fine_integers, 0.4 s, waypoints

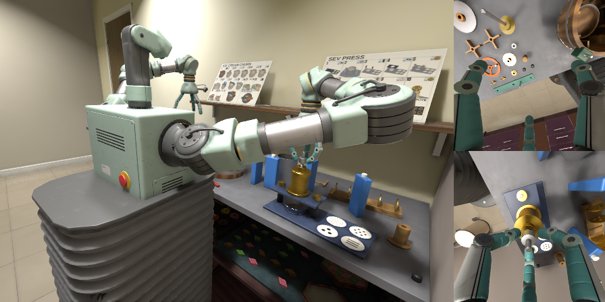R 378 -366 1006, 0 -1 -100, 57 -82 1, 32, tips 0 -25 146, 21 12 147, -21 12 146. L 502 308 1094, 0 0 -100, 0 -100 0, 142, tips 0 82 147, 71 -41 147, -71 -41 147. Base. Camera -304 -548 1213, 77 57 -28, 60 -80 4
37767,-36579,100633,29940,9284,-5,3235,0,-2451,14623,2107,1229,14656,-2053,1166,14623,50150,30781,109441,-31412,1,32,14210,0,8200,14657,7107,-4109,14653,-7107,-4104,14654,0,0,0

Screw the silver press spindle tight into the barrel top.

37794,-36500,100662,25005,18932,14,3251,0,-2459,14621,2059,1236,14648,-2089,1176,14635,50150,30743,109455,-31416,3,29,14210,0,8202,14656,7107,-4109,14652,-7109,-4105,14653,-2,-3,-2
